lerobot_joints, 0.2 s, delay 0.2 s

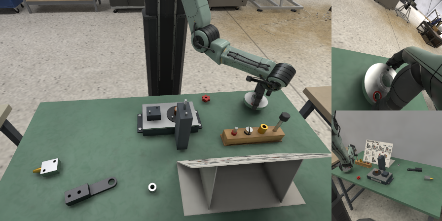R joints -36 24 70 36 -104 -102, 409 380 49, 1 0 -100, -81 58 -1, 104, tips 19 -4 149, 31 119 150, 8 118 150, -13 51 67. Torso joints 785. Base. Camera 993 -177 677, -67 12 -73, 15 99 2
{"j1.pos": -36.5, "j2.pos": 24.3, "j3.pos": 69.6, "j4.pos": 35.8, "j5.pos": -103.5, "j6.pos": -102.2, "grip.pos": 90, "thumb_x.pos": 19.2, "thumb_y.pos": -4.3, "thumb_z.pos": 148.6, "index_x.pos": 31.1, "index_y.pos": 119.1, "index_z.pos": 150.1, "middle_x.pos": 7.9, "middle_y.pos": 117.7, "middle_z.pos": 149.8, "ring_x.pos": -13.3, "ring_y.pos": 50.8, "ring_z.pos": 67.5, "t1.pos": 785.0, "forward.pos": 0.0, "left.pos": 0.0, "turn_left.pos": 0.0}

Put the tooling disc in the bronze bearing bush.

{"j1.pos": -40.3, "j2.pos": 16.8, "j3.pos": 83.3, "j4.pos": 37.5, "j5.pos": -96.1, "j6.pos": -82.0, "grip.pos": 77, "thumb_x.pos": 21.4, "thumb_y.pos": 44.4, "thumb_z.pos": 145.9, "index_x.pos": 28.9, "index_y.pos": 95.9, "index_z.pos": 152.5, "middle_x.pos": 8.1, "middle_y.pos": 95.7, "middle_z.pos": 148.8, "ring_x.pos": -13.3, "ring_y.pos": 50.9, "ring_z.pos": 67.4, "t1.pos": 785.4, "forward.pos": 0.0, "left.pos": 0.0, "turn_left.pos": 0.0}
